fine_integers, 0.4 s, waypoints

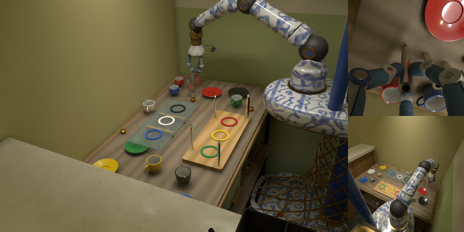R 641 -133 127, 1 0 -100, 7 100 0, 11, tips 0 -13 146, 12 6 145, -12 8 146. Base. Camera -20 1330 839, 42 -74 -53, -89 -45 -7
64112,-13303,12688,1108,31342,-1,1099,0,-1300,14566,1170,618,14533,-1208,755,14570,0,0,0

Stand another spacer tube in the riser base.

61929,-10762,18545,1105,31316,-7,0,0,500,13567,-1130,-483,13033,1192,-745,12970,-45,48,2
